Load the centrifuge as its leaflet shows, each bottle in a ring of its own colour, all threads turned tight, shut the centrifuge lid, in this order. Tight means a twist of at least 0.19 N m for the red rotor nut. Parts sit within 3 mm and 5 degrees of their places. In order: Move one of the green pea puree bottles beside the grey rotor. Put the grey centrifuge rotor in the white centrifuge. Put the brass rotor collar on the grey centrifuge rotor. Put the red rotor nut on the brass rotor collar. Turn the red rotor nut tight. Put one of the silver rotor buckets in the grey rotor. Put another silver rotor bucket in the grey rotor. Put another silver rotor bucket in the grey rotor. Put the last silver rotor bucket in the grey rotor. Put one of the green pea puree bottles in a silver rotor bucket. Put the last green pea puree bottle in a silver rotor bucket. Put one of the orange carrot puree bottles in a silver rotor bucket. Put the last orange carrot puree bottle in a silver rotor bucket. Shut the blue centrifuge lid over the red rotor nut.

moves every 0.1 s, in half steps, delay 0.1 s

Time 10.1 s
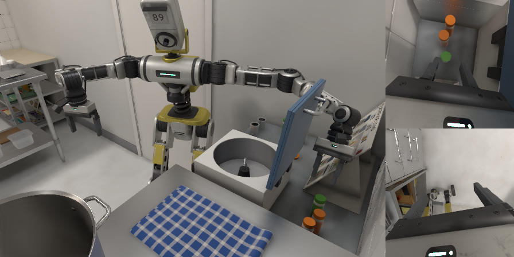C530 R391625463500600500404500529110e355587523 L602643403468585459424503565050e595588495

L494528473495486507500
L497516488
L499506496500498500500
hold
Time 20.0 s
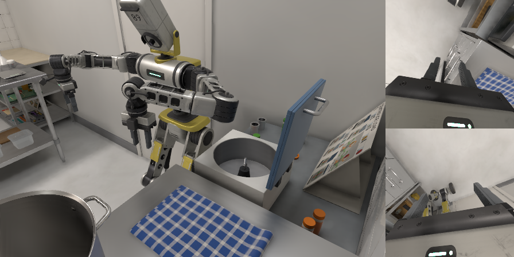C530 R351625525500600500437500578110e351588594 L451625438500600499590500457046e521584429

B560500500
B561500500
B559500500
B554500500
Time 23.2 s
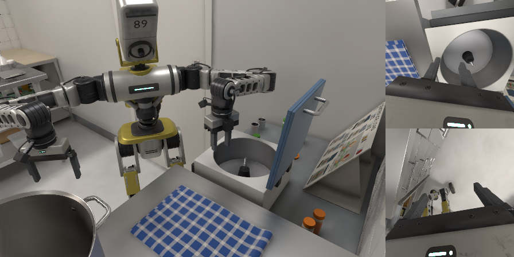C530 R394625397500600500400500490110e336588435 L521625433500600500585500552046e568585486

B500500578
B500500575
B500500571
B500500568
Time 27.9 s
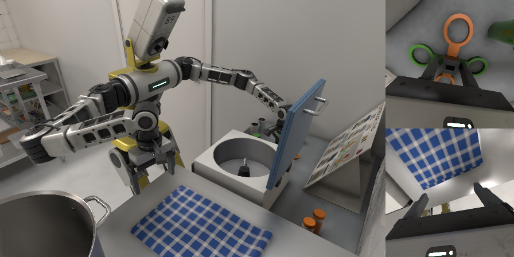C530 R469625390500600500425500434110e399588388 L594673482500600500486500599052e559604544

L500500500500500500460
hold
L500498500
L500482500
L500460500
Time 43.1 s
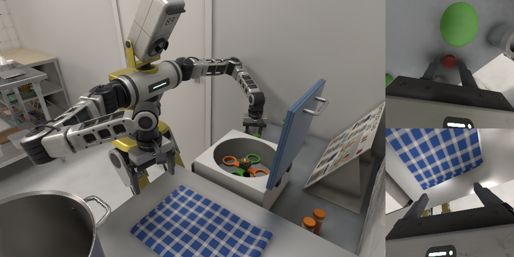C530 R469625390500600500425500434110e399589388 L571673517500600500401500516048e551599583

hold
hold
L499500498
L500500500500500500460
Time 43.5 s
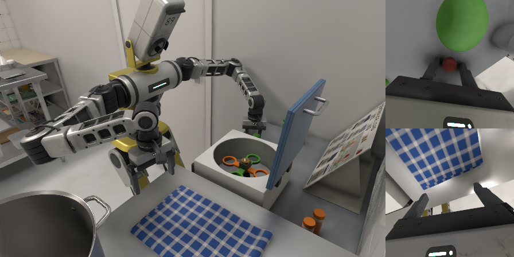C530 R469625390500600500425500434110e399589388 L571676517500600500401500516048e551600583

L500500500500500500460
L500500500500500500466
hold
L500498500
L499482498500498500500
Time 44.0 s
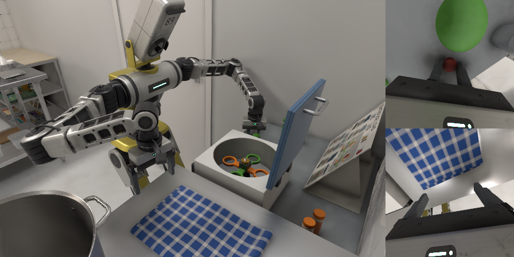C530 R469625390500600500424500434110e399589388 L571676517500600500401500516031e551600583

L497460495500494500500
L487434484500484500500
L478414471500470500500
L471404452501458502500
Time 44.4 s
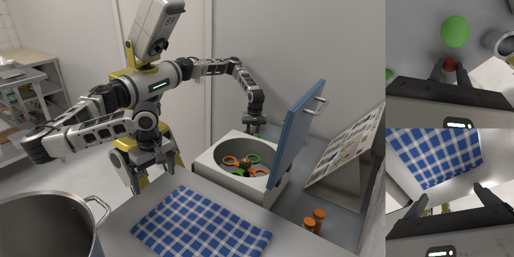C530 R469625390500600500424500434110e399589388 L569668515500600500401500510031e551598583

L467402433501450502500e528478448
L469410415501446502500
L473420402501444502500
L475434394500442500500
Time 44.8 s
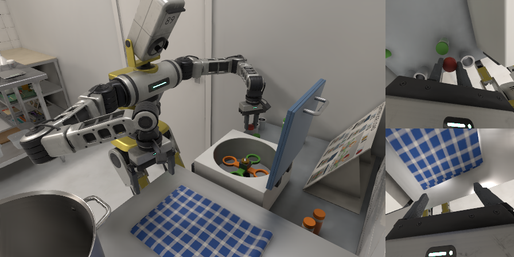C530 R469625390500600500425500434110e399588388 L562645499499600500405500470031e556594573

L474446385500442500500
L470466380500442500500
L468484377499442498500
L466498376499442498500e490494377
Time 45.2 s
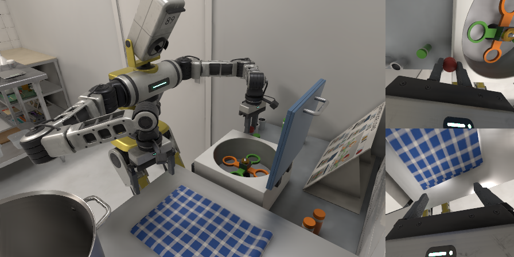C530 R469625390500600500425500434110e399588388 L556635474499600501426500432031e561591548

L465508376499444498500e479496382
L467514385499450498500e471498392
L471518399497456499500e468498409
L482516426497466499500e472502432
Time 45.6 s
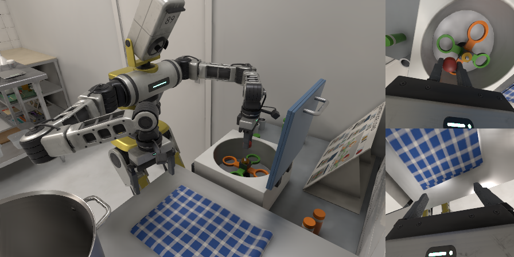C530 R469625390500600500425500434110e399588388 L549636451500600501454501411031e557590521

L488512450499478498500
L494510477499488498500
hold
L503502501
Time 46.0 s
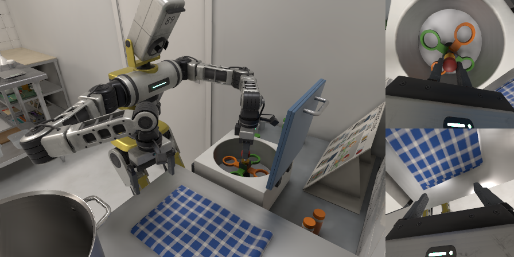C530 R469625390500600500424500434110e399588388 L545639439500600501471501404031e552591510

hold
hold
hold
L500508500
L500518500
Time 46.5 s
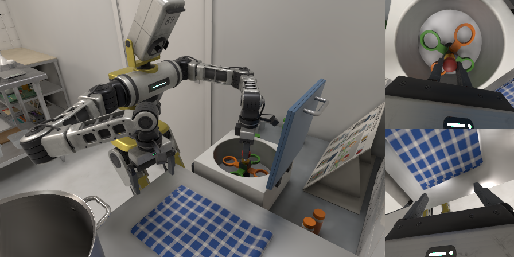C530 R469625390500600500425500434110e399588388 L546639439500600500472500404031e552591511

L500522500
L498518501
L498510501
hold
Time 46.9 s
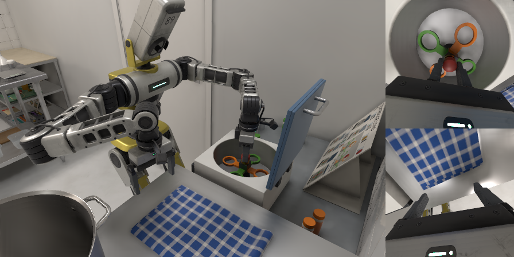C530 R469625390500600500424500434110e399588388 L546643439500600500472500404031e552593511

hold
L500500500501520502500
L500500500501544502500
L500500500500576500500
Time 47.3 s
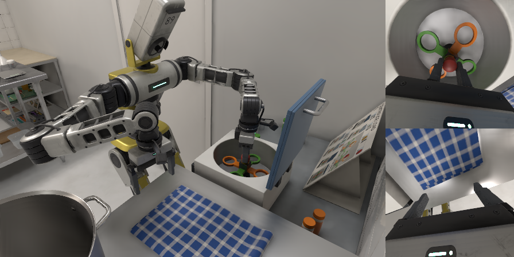C530 R469625390500600500424500434110e399588388 L546643439500600500466500406031e552593511

L498500501500602500500
L498500501501614502500e500494500
L498500501501616502500
L498502501500616500500
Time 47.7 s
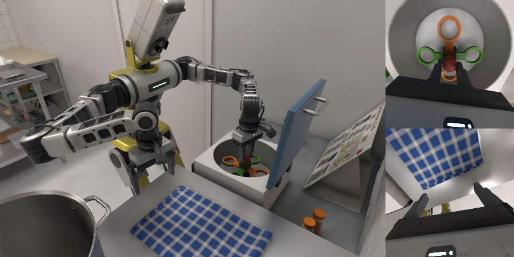C530 R469625390500600500424500434110e399588388 L546643439500600500414500449031e552593511

L498502501500616500500
L498502501501618502500e500492500
L498502501500618500500
L501502502500616500500
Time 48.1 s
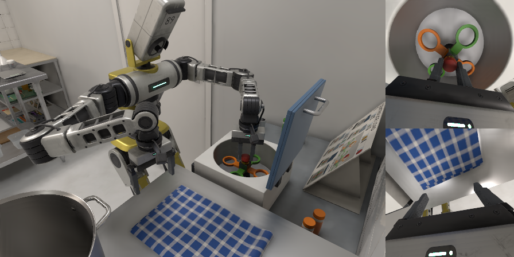C530 R469625390500600500424500434110e399588388 L546643439500600500405500533031e552592511

L501502502500616500500
L501502502500618500500
L501502502500618500500e501494497
L501502502500616500500
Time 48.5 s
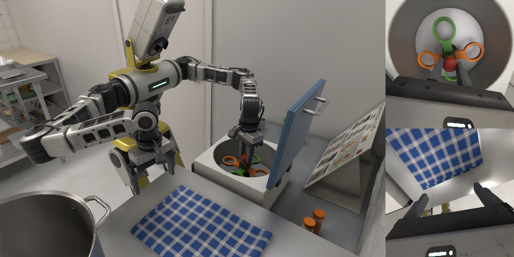C530 R469625390500600500425500434110e399588388 L546643439500600500454500589031e552592511

L501500502500616500500
L501500502500616500500
L501500502500616500500e501494502
L501500502500618500500
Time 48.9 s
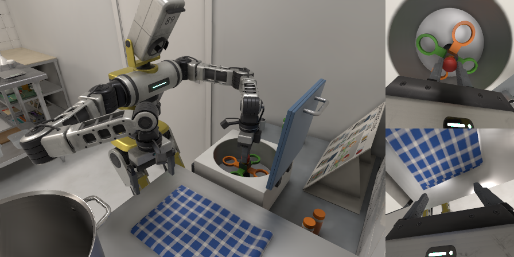C530 R469625390500600500424500434110e399588388 L546643439500600500548500588031e552591511

L500500500500612500500
L500500500500588500500
L500500500500558500500
L501500502500530500500
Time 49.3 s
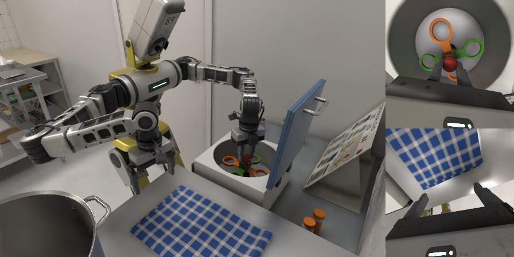C530 R469625390500600500424500434110e399588388 L546643439500600500594500534031e552591511

hold
hold
L500500500500500500512
hold
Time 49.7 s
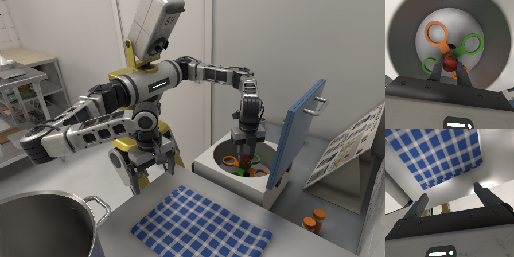C530 R469625390500600500424500434110e399588388 L546643439500600500599500515031e552591511

hold
L500500500
L500500500500496500500
L500500500500478500500e500496500
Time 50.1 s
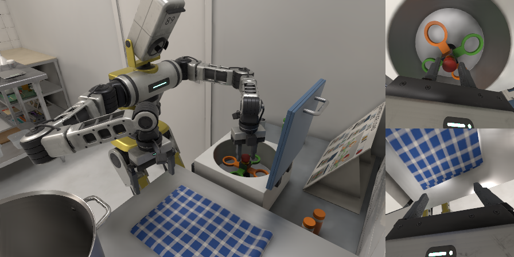C530 R469625390500600500425500434110e399588388 L546643439500600500599500515043e552591511

L500500500500454500500
L500500500500422500500
L500500500500396500500e500500500
L498500501500384500500
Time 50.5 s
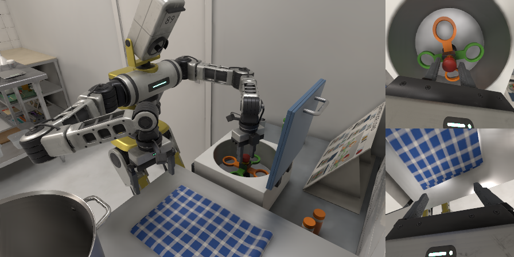C530 R469625390500600500425500434110e399588388 L546643439500600500583500556043e552591511

L498500501500382500500
L500500500500380500500e500502500
L502500499500380500500
L499500498500380500500e500496500
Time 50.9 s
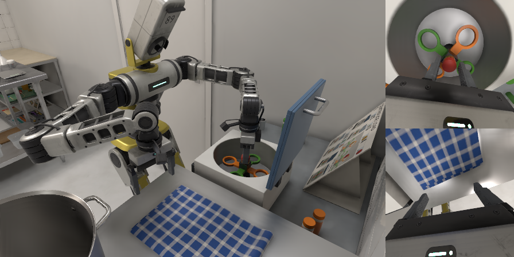C530 R469625390500600500425500434110e399588388 L546643439500600500509500600043e552591511

L499500498500382500500
L500498500500382500500
L500500500500380500500
L500500500500380500500
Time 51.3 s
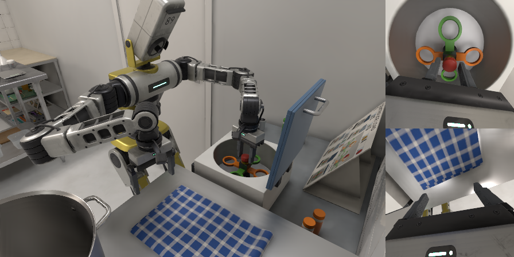C530 R469625390500600500424500434110e399588388 L546643439500600500429500570043e552591511

L500500500500382500500e500496500
L500500500500382500500
L501500502500380500500
L500500500501380502500
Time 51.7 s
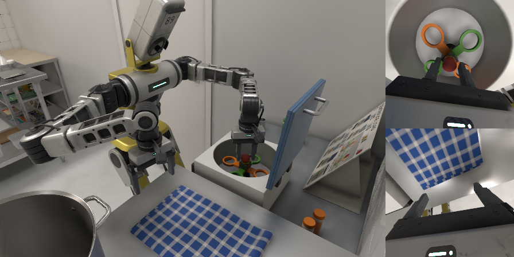C530 R469625390500600500425500434110e399588388 L546643439501600500401501489043e552592511

L500500500500382500500
L500500500500382500500e500502500
L501500502500380500500
L503500501500380500500
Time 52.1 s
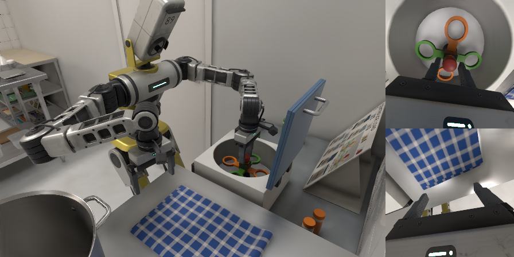C530 R469625390500600500425500434110e399588388 L546643439500600500446500416043e552593511

L500500500500382500500e500502500
L500500500500382500500
L500500500499386498500
L500502500500408500500
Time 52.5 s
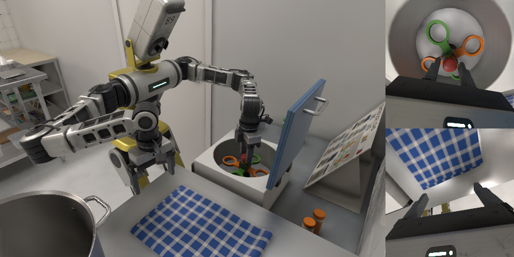C530 R469625390500600500424500434110e399588388 L546643439500600500531500405043e552594511

L500500500500436500500e500500500
L500500500500468500500
L500500500500490500500
hold
